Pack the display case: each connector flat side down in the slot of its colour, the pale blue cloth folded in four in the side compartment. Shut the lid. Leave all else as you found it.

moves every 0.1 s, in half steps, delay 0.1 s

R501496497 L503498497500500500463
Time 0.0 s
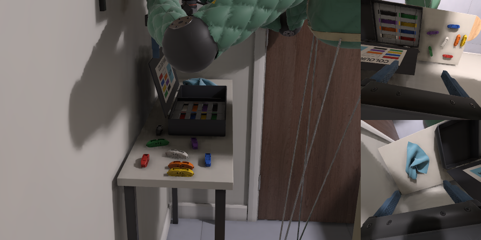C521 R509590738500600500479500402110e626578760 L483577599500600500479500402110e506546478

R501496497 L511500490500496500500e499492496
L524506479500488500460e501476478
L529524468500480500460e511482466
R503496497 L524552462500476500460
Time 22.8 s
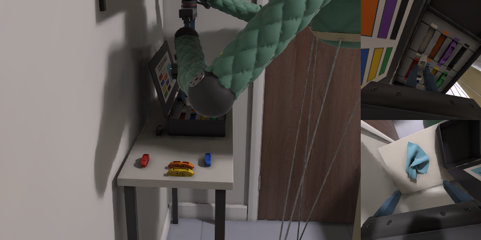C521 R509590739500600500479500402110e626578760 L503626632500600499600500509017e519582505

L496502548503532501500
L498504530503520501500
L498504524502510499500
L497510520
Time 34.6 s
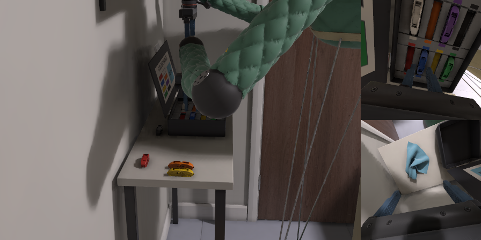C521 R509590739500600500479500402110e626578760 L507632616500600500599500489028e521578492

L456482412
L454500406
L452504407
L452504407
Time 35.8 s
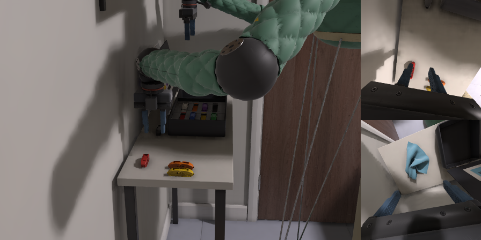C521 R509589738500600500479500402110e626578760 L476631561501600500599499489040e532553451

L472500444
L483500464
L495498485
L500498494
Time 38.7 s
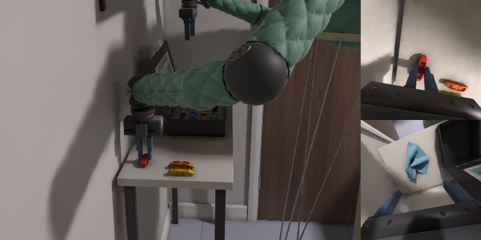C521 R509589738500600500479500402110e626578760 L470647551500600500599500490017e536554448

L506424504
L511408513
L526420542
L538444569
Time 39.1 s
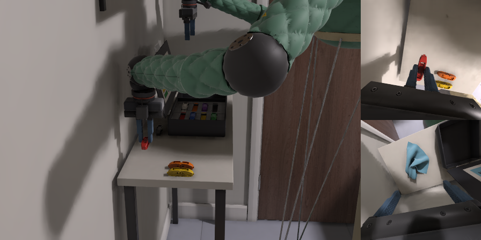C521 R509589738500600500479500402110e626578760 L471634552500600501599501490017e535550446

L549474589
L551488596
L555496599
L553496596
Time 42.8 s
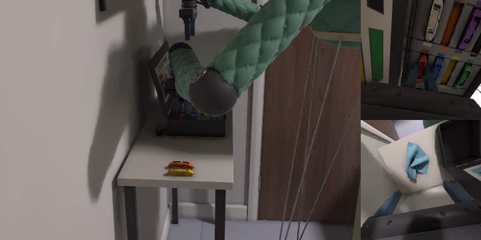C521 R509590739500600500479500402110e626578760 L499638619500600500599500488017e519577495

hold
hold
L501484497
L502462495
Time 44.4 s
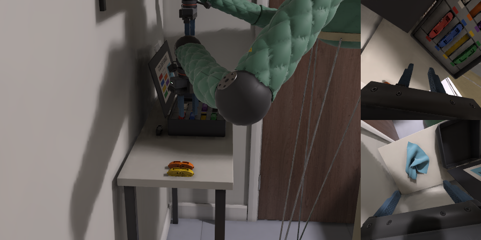C521 R509590738500600500479500402110e626578760 L504627589499600500590501544038e534572466

L504502428500462500500
L500502430500462500500
L496502429500462500505
L493504428500462500500
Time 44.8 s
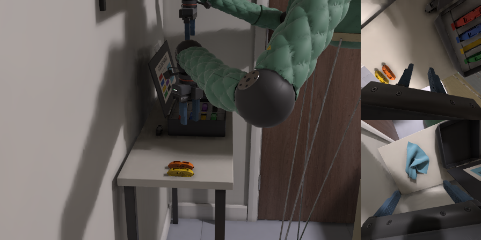C521 R509589738500600500479500402110e626578760 L504628574499600500575501567038e542568454

L491504429500462500500
L490504429500462500497
L488504432500464500500
L486504431500462500500
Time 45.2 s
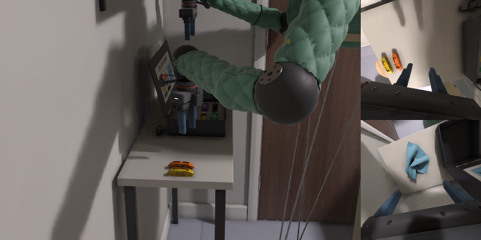C521 R509589738500600500479500402110e626578760 L503629562500600500556500583043e550563444

L486506431500462500500
L487504433500464500500
L490502442500468500500
L493500458500476500500
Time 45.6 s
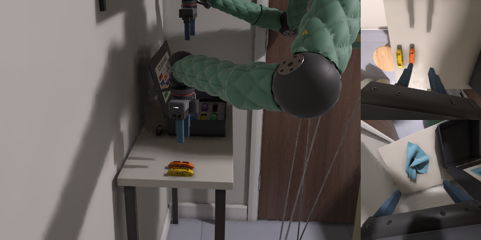C521 R509589738500600500479500402110e626578760 L499631546500600500529500596040e556556435

L497500473500486500500
L500500487500494500500
hold
hold
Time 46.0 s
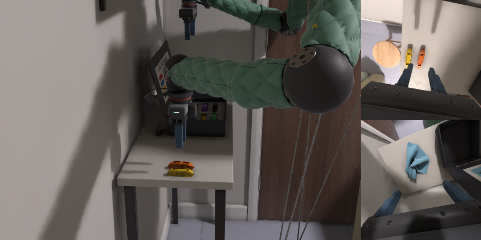C521 R509589738500600500479500402110e625578760 L498631540500600500518500598040e559553432

hold
hold
hold
L503498501
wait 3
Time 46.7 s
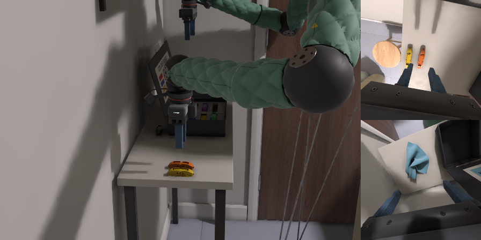C521 R509589738500600500479500402110e625578760 L498631540500600500518500598040e559553432

L501520502501500502492
L501542502501502502500
L501556502
L500552500
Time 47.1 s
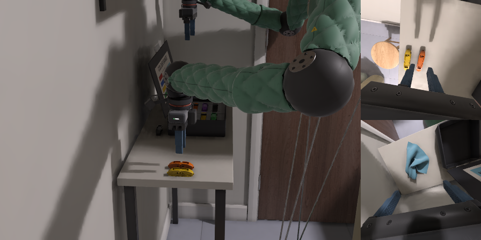C521 R509589738500600500479500402110e625578760 L497637540499600500518500598032e560555433

L502548499
L502538499
L503524501
hold
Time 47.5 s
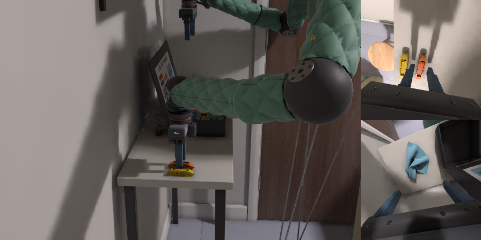C521 R509589738500600500479500402110e625578760 L497647540500600500518500598032e561559435

hold
L501498497500500500468
hold
L502498499
hold
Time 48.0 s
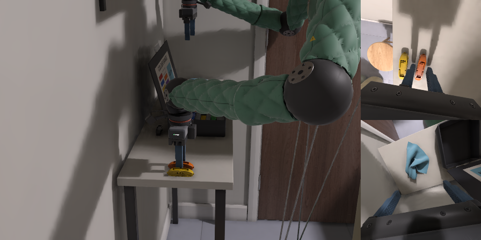C521 R509589738500600500479500402110e625578760 L497647540500600500519500598018e561560435

L502492499
L502472499
L503446501
L504418511
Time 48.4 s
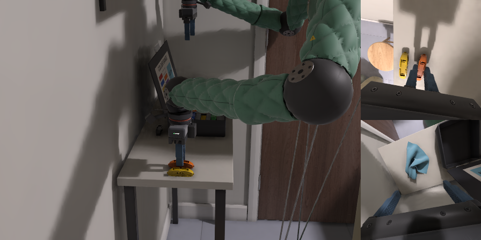C521 R509589738500600500479500402110e625578760 L497645540500600500518500598017e561559435

L505404520500502500500
L505422537500512500500
L507456550499522498500
L510478569500532500500
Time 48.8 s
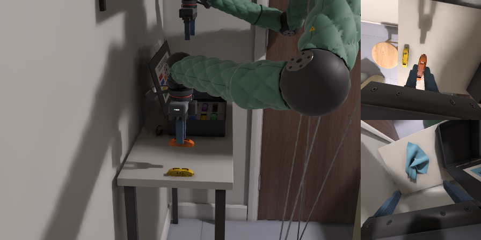C521 R509589738500600500479500402110e626578760 L498629544499600500522500598017e558555434

L512490581500538500500
L513496591500540500500
L513496597500542500500
L513496597500540500500
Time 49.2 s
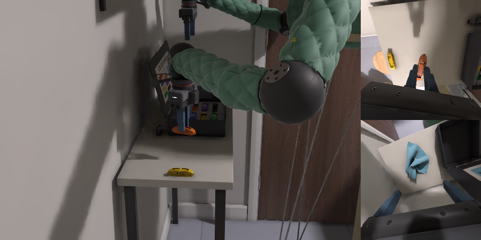C521 R509589738500600500479500402110e625578760 L500626560500600500545500589017e550564444

L513496597500540500500
L514498599500540500500
L513498597500540500500
L513496595500540500500
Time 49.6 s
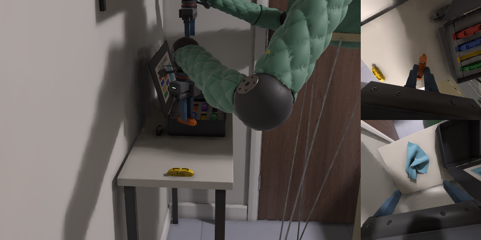C521 R509590738500600500479500402110e626578760 L502626578500600500567500575017e540573460

L513496597503540501500
L513498597503540501500
L513498597500540500500
L514496599500542500500
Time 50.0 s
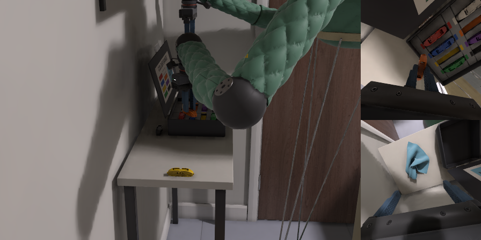C521 R509590739500600500479500402110e626578760 L505626601499600500587500550017e531578477

L513496595500540500500
L513496595500540500500
L514496593500540500500
L513496584502540499500
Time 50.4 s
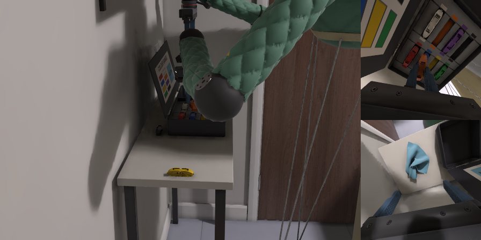C521 R509590739500600500479500402110e626578760 L508626621500600500597500523017e521580496

L511496573503538501500
L507498549503532501500
L506500528500526500500
L504502522500516500500
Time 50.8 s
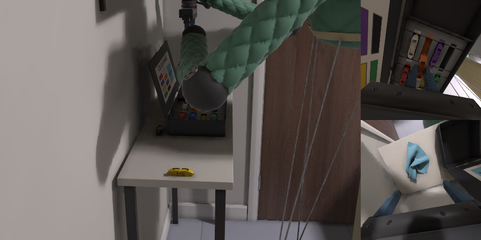C521 R509590739500600500479500402110e625578760 L510626636499600500600501498017e515579511

L505506526
L506512528
L505516526
L504520518
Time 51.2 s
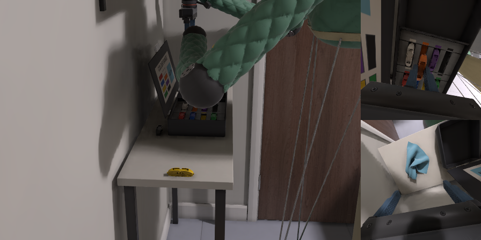C521 R509589738500600500479500402110e626578760 L511628642500600500599500489017e514579516

L503522509
L503516501
hold
hold
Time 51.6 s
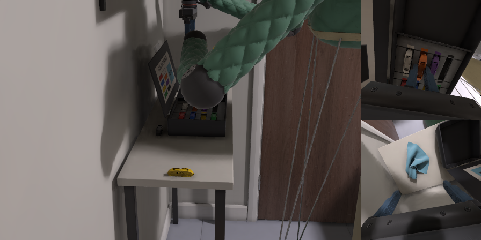C521 R509590739500600500479500402110e625578760 L511633645500600500599500489017e515581519

hold
hold
hold
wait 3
L501510496
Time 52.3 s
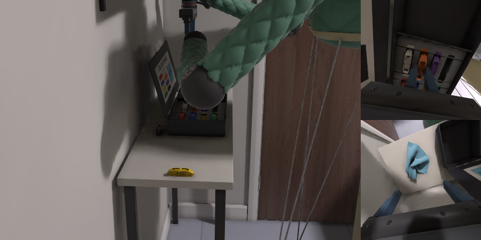C521 R509590739500600500479500402110e626578760 L511633645499600500599501489017e515581519

L501522496
L501526497
L501522497
L501512497
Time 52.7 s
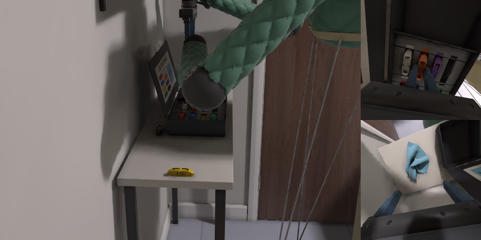C521 R509590738500600500479500402110e625578760 L511636645500600500599500489017e515582519

hold
hold
L501500497500502500515
L501500497500502500511
hold
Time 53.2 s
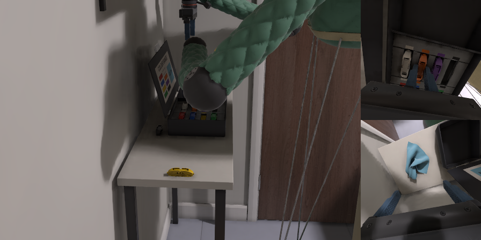C521 R509590738500600500479500402110e625578760 L511638645500600500599500488017e516582519

hold
L501484497e500502506
L501460496
L503444484500494500500
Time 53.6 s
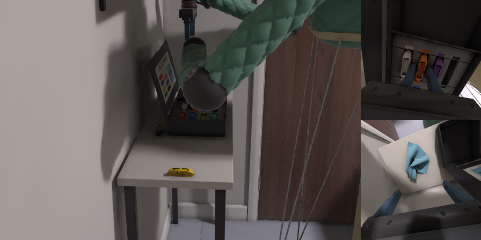C521 R509590738500600500479500402110e625578760 L511638645500600500599500488028e516582518

L504446464500486500500
L506462439500478500500
L504482416500468500500
L505494401500462500506
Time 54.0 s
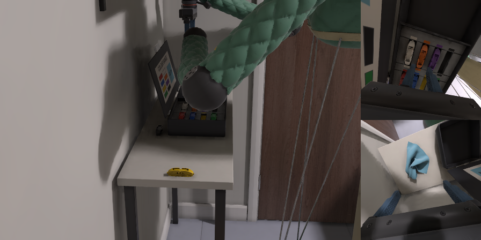C521 R509590739500600500479500402110e625578760 L511629640500600500600500495028e516580512

L507498395500460500500
L507498395500460500500
L507498394500460500500e548498408
L505500394500460500504e551494410
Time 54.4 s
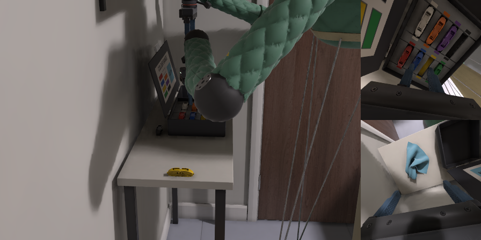C521 R509589738500600500479500402110e626578760 L512627618500600500597500525034e523580492

L505500394500462500500e549486412
L501500396500462500500
L498500393500460500500
L495500396499460498500
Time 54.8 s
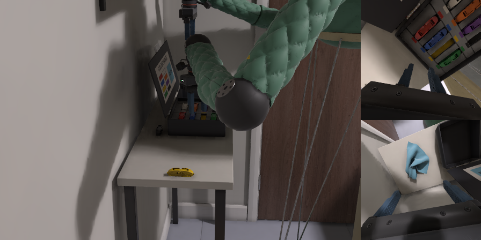C521 R509589738500600500479500402110e626578760 L512628596499600500586500551038e534577471

L490502395499460498500
L484504395500460500505
L479504395500460500500
L478504395500460500500
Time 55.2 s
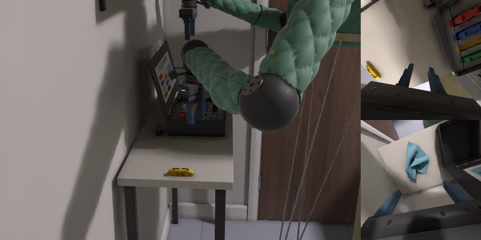C521 R509589738500600500479500402110e626578760 L509628575500600500568500573038e545570453

L475506394498460501500
L476506396498460501497
L475504401500462500500
L475504401500462500500
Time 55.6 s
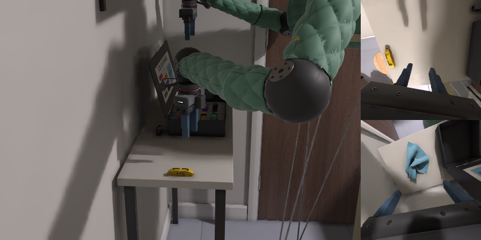C521 R509589738500600500479500402110e626578760 L504630554500600500544500590043e554560439

L475504401500462500500
L481504418500466500500
L485502435500474500500
L492500460500484500500
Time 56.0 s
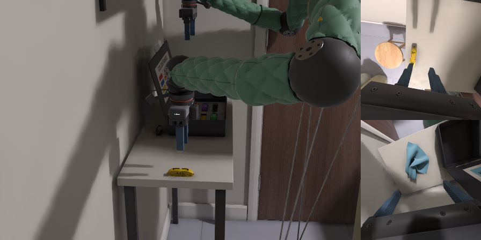C521 R509589738500600500479500402110e625578760 L499631536500600500522500598040e561548428

L497498480
hold
hold
hold
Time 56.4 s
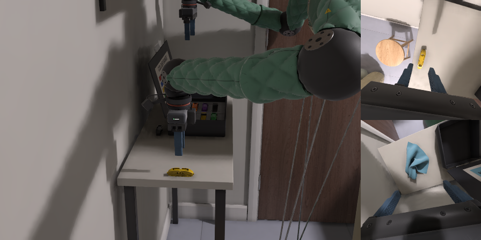C521 R509589738500600500479500402110e625578760 L497631529501600500512500599040e563545426

L503498501
hold
L503498503
hold
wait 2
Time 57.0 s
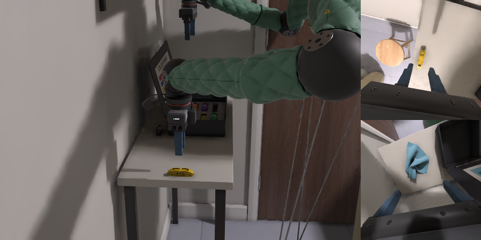C521 R509589738500600500479500402110e625578760 L497631529500600500512500599040e563546426

L503520501499500503492
L503544501
L503556503
L501552502500502500500
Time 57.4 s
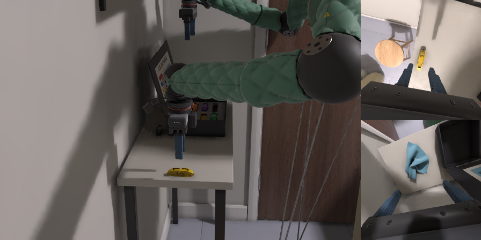C521 R509589738500600500479500402110e625578760 L497636529500600500512500599033e564548427

L501546502
L502538499
L502522499
hold
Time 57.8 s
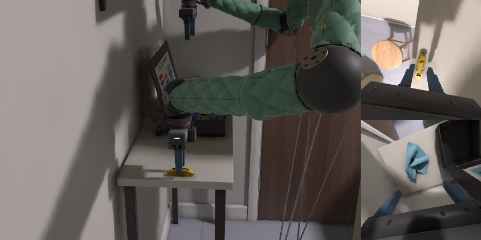C521 R509589738500600500479500402110e625578760 L497646530500600500513500599032e564553429

hold
L502496499500500500468
hold
L502498499
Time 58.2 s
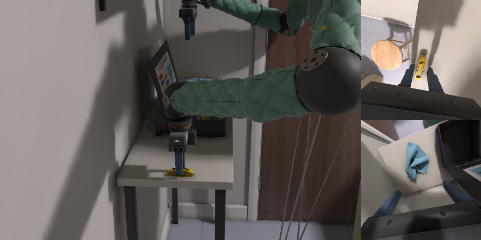C521 R509589738500600500479500402110e625578760 L497647529500600500513500599032e564554430

hold
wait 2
L503494501
L503474501
L503446501
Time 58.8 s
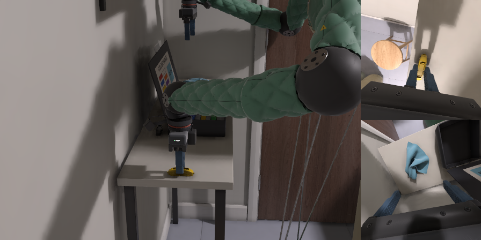C521 R509589738500600500479500402110e625578760 L497647530500600500513500599017e564553430

L506418506
L511404517500502500500
L516422533500514500500e476486504
L521452548500526500500
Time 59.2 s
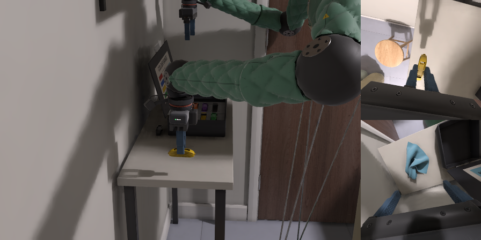C521 R509589738500600500479500402110e625578760 L498633531500600500513500599017e563548427

L525478559500536500500
L531490568500538500500
L533496573500540500500
L534496577500540500500
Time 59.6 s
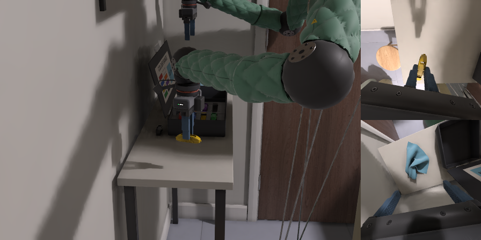C521 R509589738500600500479500402110e625578760 L504627544499600500538500592017e559551431

L536496576500540500500
L534496577500540500500
L532498578500540500500
L528498579500540500500
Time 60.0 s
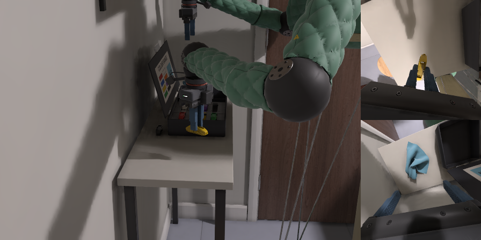C521 R509589738500600500479500402110e625578760 L510626558499600500560501580017e553560440

L523498577500538500500
L519496578500540500500
L517498577500540500500
L512498576500538500500
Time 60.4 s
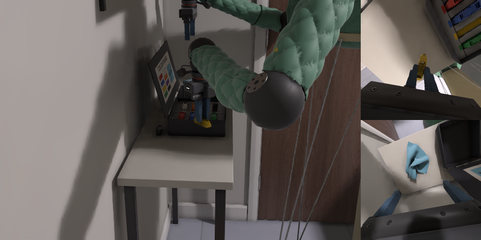C521 R509590738500600500479500402110e625578760 L515626577499600500583501556017e545569452

L511498577500538500500
L506496576500540500500
L504498577502540499500
L502498578502540499500
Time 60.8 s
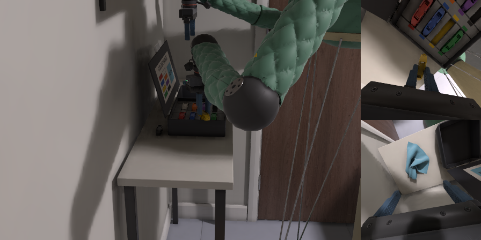C521 R509590739500600500479500402110e626578760 L517626593499600499595501531017e536575467

L503498573500540500500
L505498566500538500500
L504500552500536500500
L502502535500532500500
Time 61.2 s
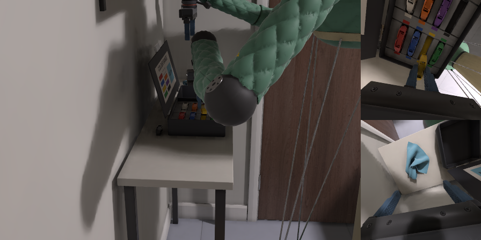C521 R509590739500600500479500402110e626578760 L517627608500600499600500503017e528578481

L502504525502522499500
L501504521503512501500
L503510520
L504516522
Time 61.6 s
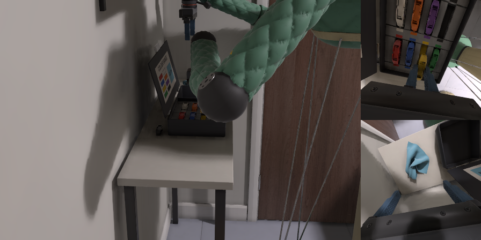C521 R509590738500600500479500402110e626578760 L517628613500600500599500489017e524578487

L502522516
L501522508
L501514502
L502504499500500500500
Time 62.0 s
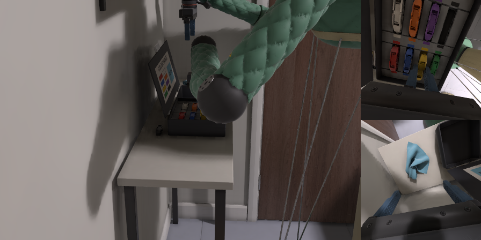C521 R509590739500600500479500402110e626578760 L518633617499600500599501489017e524580491

hold
hold
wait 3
L501498496
hold
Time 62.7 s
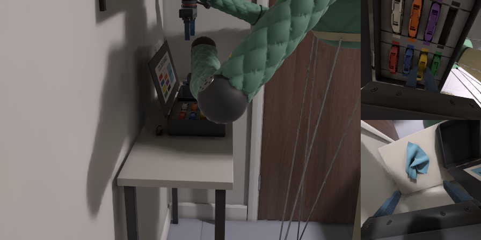C521 R509590738500600500479500402110e626578760 L518633617500600500599500489017e524581491

hold
hold
L501508497
L501520497
L501524497
